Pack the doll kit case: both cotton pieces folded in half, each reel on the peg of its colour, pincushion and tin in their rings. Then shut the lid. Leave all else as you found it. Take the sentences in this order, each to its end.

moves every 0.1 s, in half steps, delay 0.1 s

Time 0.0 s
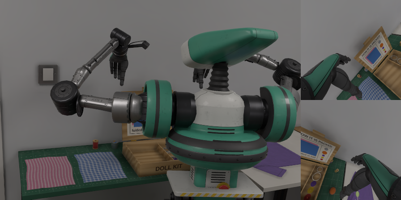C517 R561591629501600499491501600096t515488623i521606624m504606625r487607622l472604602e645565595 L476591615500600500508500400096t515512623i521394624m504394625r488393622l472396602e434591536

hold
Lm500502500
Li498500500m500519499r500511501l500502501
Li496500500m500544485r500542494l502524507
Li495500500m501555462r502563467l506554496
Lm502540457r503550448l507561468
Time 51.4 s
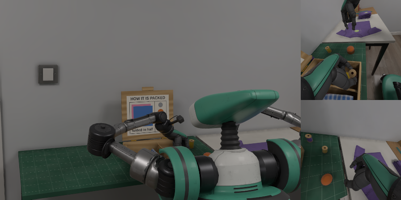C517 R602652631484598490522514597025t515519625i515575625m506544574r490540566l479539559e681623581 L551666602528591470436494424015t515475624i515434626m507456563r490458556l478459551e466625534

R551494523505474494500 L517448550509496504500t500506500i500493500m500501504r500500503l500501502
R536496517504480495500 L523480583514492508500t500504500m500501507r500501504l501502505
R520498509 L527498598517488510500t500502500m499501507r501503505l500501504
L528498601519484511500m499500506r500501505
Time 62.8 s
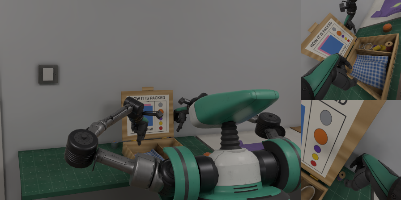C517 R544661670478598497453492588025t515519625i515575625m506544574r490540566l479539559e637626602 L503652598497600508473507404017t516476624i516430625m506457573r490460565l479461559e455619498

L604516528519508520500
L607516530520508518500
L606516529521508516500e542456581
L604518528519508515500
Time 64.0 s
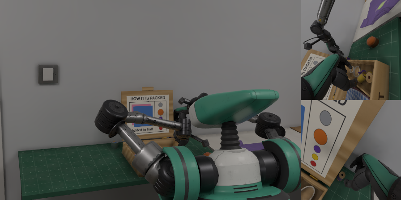C517 R544661670478598497453492588025t515519625i515575625m506544574r490540566l479539559e637626602 L546665610474590535458522412022t515479624i515428625m506457574r491460566l479461560e474604533

hold
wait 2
L500518500
L501534498500502500500
L503538499
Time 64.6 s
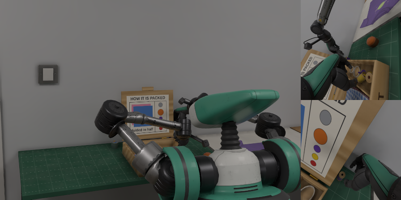C517 R544661670478598497453492588025t515519625i515575625m506544574r490540566l479539559e637626602 L546667610474590535458522412022t515479624i515428625m506457574r491460566l479461560e473606534

L500530500
L500526500
L500524500
L500524500e503506508
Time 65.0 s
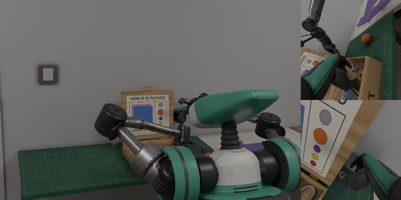C517 R544661670478598497453492588025t515519625i515575625m506544574r490540566l479539559e637626602 L546674610475590535457522412022t515479624i515428625m506457574r491460566l479461560e473610536

L500522500
L501512498
hold
L500500500
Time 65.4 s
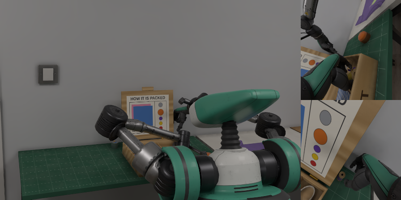C517 R544661670478598497453492588025t515519625i515575625m506544574r490540566l479539559e637626602 L546678610475590535457522413022t515479624i515428625m506457574r491460566l479461560e473610537

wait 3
Lt500496500i500504500l499500500
hold
Lt500496500i500504500
Lt500496500i500504500
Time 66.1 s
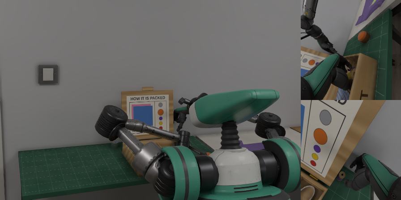C517 R544661670478598497453492588025t515519625i515575625m506544574r490540566l479539559e637626602 L546678610475590535457522413016t515475624i515431625m506457574r490460566l478461560e473610537

Li500504500
Lt500497500i500504500
Lt499500500i500501500
Lt500495499i501505499m500500499r500500499l501500499
Lt501489497i502510497m500500497r500500497l501500497
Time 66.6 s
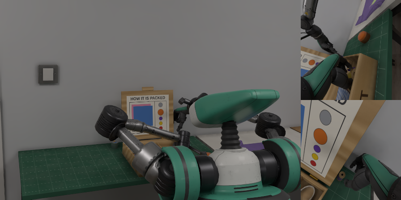C517 R544661670478598497453492588025t515519625i515575625m506544574r490540566l479539559e637626602 L546678610475590535457522413013t515473624i515434625m506457574r490460566l479461560e473610537

Lt502486496i502513496
L500492500m500500497r500500497l501500497
L501480498t501487497i501513496m500500497r500500497l501500497
L501456498m500500497
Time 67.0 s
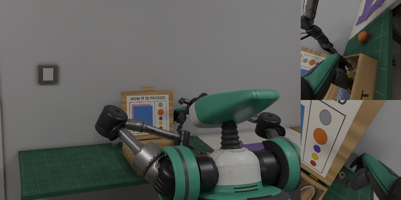C517 R544661670478598497453492588025t515519625i515575625m506544574r490540566l479539559e637626602 L546677610475590535457522413011t516471624i516435625m507457571r491460563l479461556e473610537

L501432498m500500497r500500497l500500498e500466476
L487420500498500495500e492466461
L464426501493502486500m500500497r499500497l500500498
L441440504487504476500
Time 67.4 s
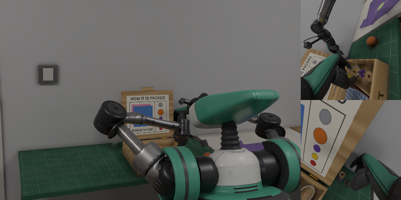C517 R544661670478597497453492588025t515519625i515575625m506544574r490540566l479539559e637626602 L543661611479592534458523412011t516472624i515435625m507457567r491461559l479461554e470605529

L425468505483504470500m500500497r500499498l500499498
L417482508482504467500
L415488507481504465500
L415488507481504465500m500499499r499499499l500499499
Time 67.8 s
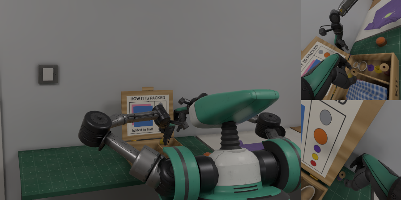C517 R544661670478598497453492588025t515519625i515575625m506544574r490540566l479539559e637626602 L527656612502598521460520410011t516472624i515435625m507457564r491460557l479460552e460613515

L416490505480506467500e478536466
L416490505480506467500
L417488508480506467500m500499499r500498499l500499500
L417490508479506468500
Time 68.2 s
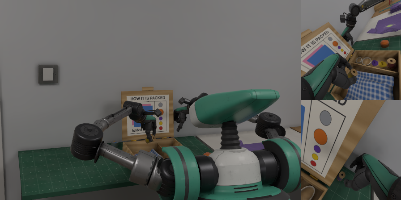C517 R544661670478598497453492588025t515519625i515575625m506544574r490540566l479539559e637626602 L510654613526596507462517409011t515472624i515435625m507456563r490459556l478459551e456621510

L418490506479508468500
L418490506480508467500
L420490507480508467500e507510532
L421492504479506468500
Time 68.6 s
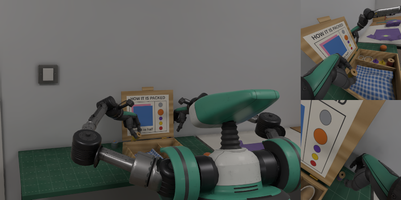C517 R544661670478598497453492588025t515519625i515575625m506544574r490540566l479539559e637626602 L493652614548587491461512409012t515472624i515435625m507455563r490457556l478458551e456625514

L428494500481506469500
L435502488479504468500e508534541
L445512477477504468500e506544529
L458524461477500469500e497550503
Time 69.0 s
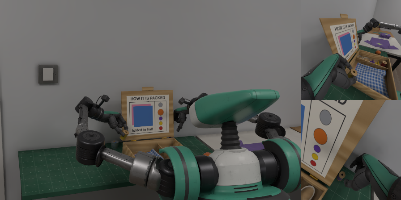C517 R544661670478598497453492588025t515519625i515575625m506544574r490540566l479539559e637626602 L481651612564573478460508409012t515472624i515435625m507455563r490457556l478458551e458629520

L478532443478498470500e486550467
L490542430479496468500e480554442
L501546421481496469500e481554427
L504546429483496475500e485544432
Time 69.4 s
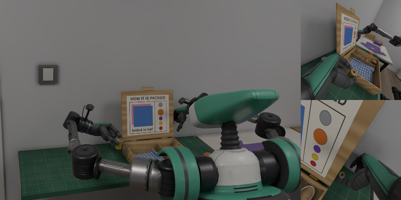C517 R544661670478597497453492588025t515519625i515575625m506544574r490540566l479539559e637626602 L477660598581550470464502407012t515472624i515435625m507455563r490457556l478458551e455643511

L505542452489498482500
L504540473494498489500
L502540490
L501532498
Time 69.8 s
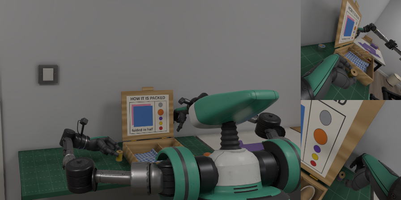C517 R544661670478597497453492588025t515519625i515575625m506544574r490540566l479539559e637626602 L478667590586540469466500406012t515472624i515435625m507455563r490457556l478458551e454646504

hold
hold
hold
L501500498
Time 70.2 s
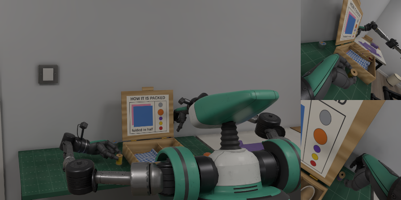C517 R544661670478598497453492588025t515519625i515575625m506544574r490540566l479539559e637626602 L478670590586540468466500406012t515472624i515435625m507455563r490457556l478458551e454648504

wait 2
L500498500
hold
L500504500
L500514500
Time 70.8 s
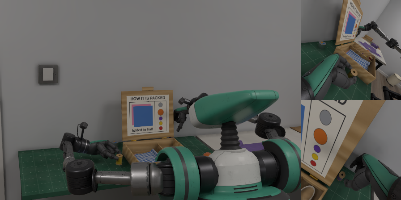C517 R544661670478598497453492588025t515519625i515575625m506544574r490540566l479539559e637626602 L478670590586541468466500406012t515472624i515435625m507455563r490457556l478458551e454648504

L500522500
L500522500
L500520500e504514502
L501516498
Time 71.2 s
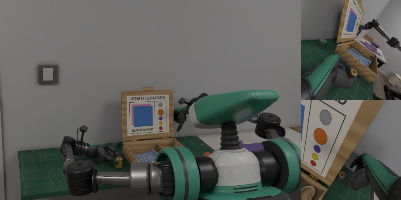C517 R544661670478598497453492588025t515519625i515575625m506544574r490540566l479539559e637626602 L478675590586540468465500406012t515472624i515435625m507455563r490457556l478458551e454649505

L501510498
hold
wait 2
Lt500493499i501506499
Lt499500500i500500501
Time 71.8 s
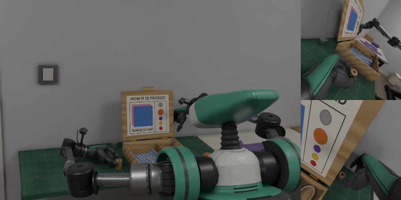C517 R544661670478598497453492588025t515519625i515575625m506544574r490540566l479539559e637626602 L478676590586540469466500406012t516472624i515435625m507455563r490457556l478458551e454651505

Lt500501500i500499500
Lt500502500i500499500
Lt500502500i500498499
Lt500502500i500497500
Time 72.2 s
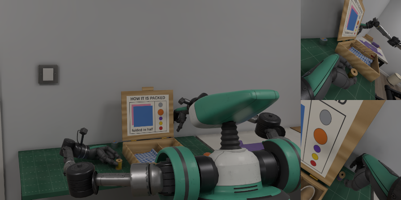C517 R544661670478598497453492588025t515519625i515575625m506544574r490540566l479539559e637626602 L478677590586541468465500406016t516474624i515432625m507455563r490457556l478458551e454651505

Lt500507500i500493500m500501504r500500503l501502502
L500500500m500501506r500501504l500501503
Li500495500m500500506r500502507l501502506
Lm499500506l500501504
Lm499500505r500500503
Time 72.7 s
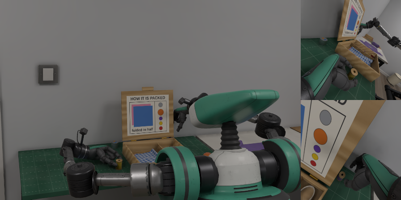C517 R544661670478598497453492588025t515519625i515575625m506544574r490540566l479539559e637626602 L478677590586541468466500406025t515481624i515426625m507456569r490459562l479460556e454651505

Lm500501504r500500502l500500502
L501498498502500505500m500500502r500500502
L501496498505502513500
L503494499508502521500m500500501r500500502l501500501
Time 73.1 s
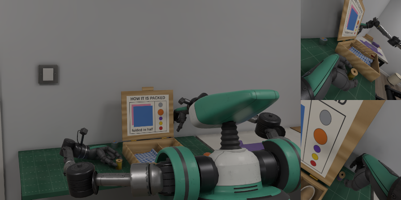C517 R544661670478598497453492588025t515519625i515575625m506544574r490540566l479539559e637626602 L478677590585543469465500406026t515481624i515425625m506456574r490459565l478461558e454650504

L503492499510502527500
L503492497512502532500
L503494497513502534500l500500501
L505492498515500535500
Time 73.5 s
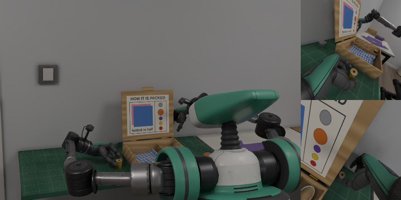C517 R544661670478598497453492588025t515519625i515575625m506544574r490540566l479539559e637626602 L478676590573562471464500407026t515481624i515425625m506457574r490459566l479461559e453647501

L505492498515500535500
L505494498514502533500
L503494497514502533500
L504496495513502534500
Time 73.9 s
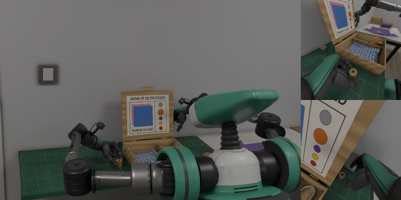C517 R544661670478598497453492588025t515519625i515575625m506544574r490540566l479539559e637626602 L478676590555580478463500407026t515481624i515425625m506457574r490459566l479461560e453643496

L506494496513502534500
L506496496514502533500
L505496498514502533500
L503496497513502530500
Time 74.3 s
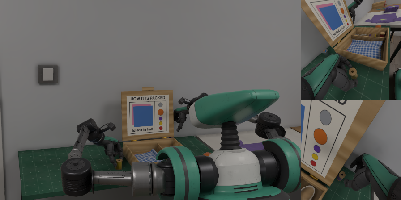C517 R544661670478598497453492588025t515519625i515575625m506544574r490540566l479539559e637626602 L478676590533593486461500408026t515481624i515425625m506457574r490459566l479461560e452641491

L503496497510500522500
L503498497505500513500
hold
hold
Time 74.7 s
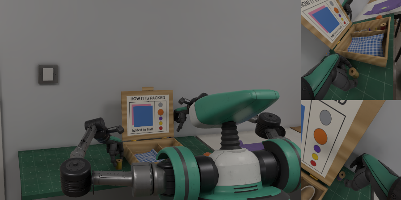C517 R544661670478598497453492588025t515519625i515575625m506544574r490540566l479539559e637626602 L479675590519598492461500408026t515481624i515425625m506457574r490459566l479461560e452640489

L500500500500500500500
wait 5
L500500500
hold
hold
L503496497
L506492496
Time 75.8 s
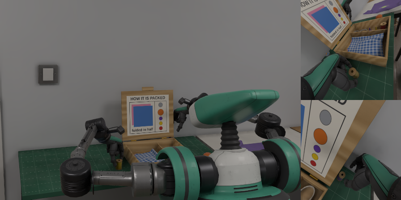C517 R544661670478598497453492588025t515519625i515575625m506544574r490540566l479539559e637626602 L479675590519598491461500408026t515481624i515425625m506457574r490459566l479461560e452640489

L505492498
hold
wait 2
Lt500495500i500504500
hold
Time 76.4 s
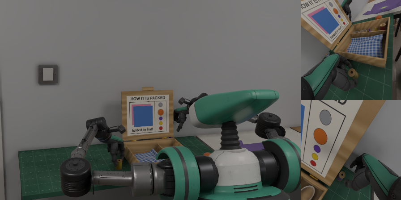C517 R544661670478598497453492588025t515519625i515575625m506544574r490540566l479539559e637626602 L479674589519598492461500408025t515481624i515425625m506457574r490459566l479461560e452640489

Li500504500
Lt500496500i500504500
Lt500496500i500504500
Li500504500
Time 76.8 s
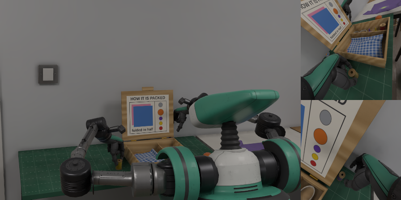C517 R544661670478598497453492588025t515519625i515575625m506544574r490540566l479539559e637626602 L479674589519598492461500408016t516475624i515431625m506457574r490459566l479461560e452640489

Lt499496500i499504500
Lt499496500i499505500
Lt500498500i500502500
Lt501495499i501505499m500500499r500500499l500500499
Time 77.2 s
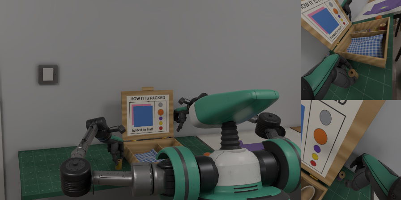C517 R544661670478598497453492588025t515519625i515575625m506544574r490540566l479539559e637626602 L479674589519598492461500408013t515472625i515433626m506457574r490459566l479461560e452640489

Lt501490497i502510497m500500497r500500497l500500497
Lt501486496i502514496
L500492500m500500497r500500497l501499497
L501478498t501486496i502514496m500500497r500500497l501499498
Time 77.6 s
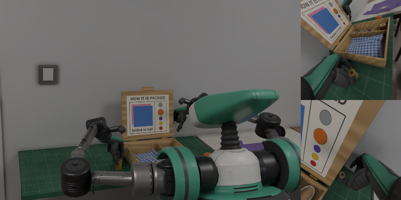C517 R544661670478598497453492588025t515519625i515575625m506544574r490540566l479539559e637626602 L479674589519598491461500408011t515471624i515434625m506457572r490459564l478461557e452640489

L508458502499500502500m500500497r500500497l501499498
L522438504499498506500m500500497r500500497l500500498
L546430510496494514500e500484539
L574438516492490523500m500500497r500500497l500500498e501480560
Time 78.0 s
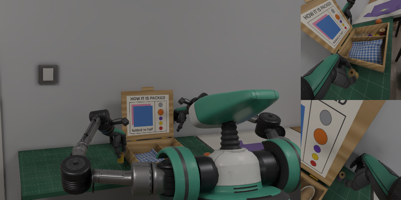C517 R544661670478598497453492588025t515519625i515575625m506544574r490540566l479539559e637626602 L484663591515598491462497407010t515471624i516434625m506456568r490459560l479460554e452638494

L595452524490490522500e506480582
L604466528493496515500t502486496m500500497r500499498l500499498
L603476530497502505500
L603484530501506498500
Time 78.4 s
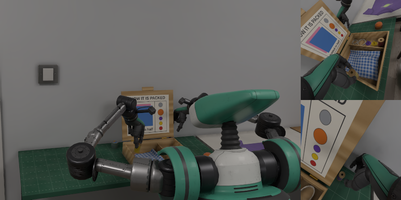C517 R544661670478598497453492588025t515519625i515575625m506544574r490540566l479539559e637626602 L502655595504599486467488406010t515471624i516434625m507456565r490459558l479459552e454635507

L603490530503510493500m500499499r499499499l500499499
L604494528505514489500e525496564
L603496530506514487500e527496561
L602498532504514486500e530500560
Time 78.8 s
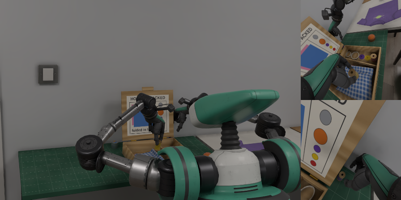C517 R544661670478598497453492588025t515519625i515575625m506544574r490540566l479539559e637626602 L527653602509599488458493410011t516471624i516434625m507455563r490458557l478458551e460634526

L599500530504514486500
L589500526504512486500
L568510520502508490500
L539526511503504495500
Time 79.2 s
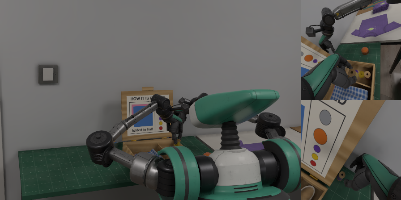C517 R544661670478598497453492588025t515519625i515575625m506544574r490540566l479539559e637626602 L546654608517598489450499414011t516471624i516434625m507455563r490458557l478458551e467635537

L515530505502502496500
hold
hold
hold
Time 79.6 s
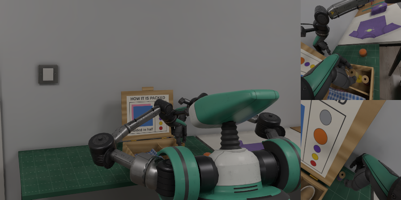C517 R544661670478598497453492588025t515519625i515575625m506544574r490540566l479539559e637626602 L548658609518598489449500414011t516471624i516434625m507455563r490458557l478458551e467638538

hold
hold
L500518500
L501536503
L501538503
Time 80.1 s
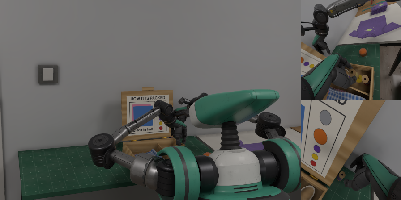C517 R544661670478598497453492588025t515519625i515575625m506544574r490540566l479539559e637626602 L548660609518598489449500414011t516471624i516434625m507455563r490458557l478458551e467638538

L500528500
L500520500e497500497
L501516498
L501518498
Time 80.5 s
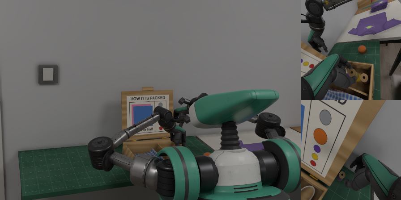C517 R544661670478598497453492588025t515519625i515575625m506544574r490540566l479539559e637626602 L548667609518598489449500414011t516471624i516434625m507455563r490458557l478458551e466641537

L500522500
L500526500
L500526500501500503500
L500516500
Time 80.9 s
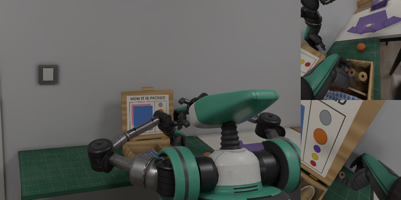C517 R544661670478598497453492588025t515519625i515575625m506544574r490540566l479539559e637626602 L548672609517598489449500414011t516471624i516434625m507455563r490458557l478458551e466643536

L501504498500500500500
hold
hold
Lt501490497i501511497r500499499
Lt500496499i500504499r500499500
